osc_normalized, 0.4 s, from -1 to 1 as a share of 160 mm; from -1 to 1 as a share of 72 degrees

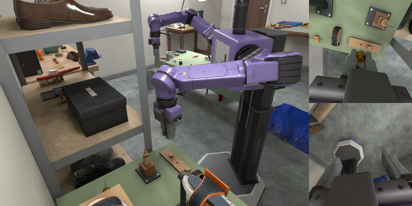R 452 -280 1077, 0 0 -100, 0 -100 0, 94. L 477 452 997, -1 0 -100, 56 -83 -1, 21. Base. Camera 547 1048 1454, -4 -88 -48, -100 8 -6

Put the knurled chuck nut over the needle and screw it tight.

[0.000, 0.000, 0.000, 0.000, 0.000, 0.000, -1.00, 0.374, -0.023, -0.039, 0.000, -0.005, 0.618, 1.00, 0.000, 0.000, 0.000]
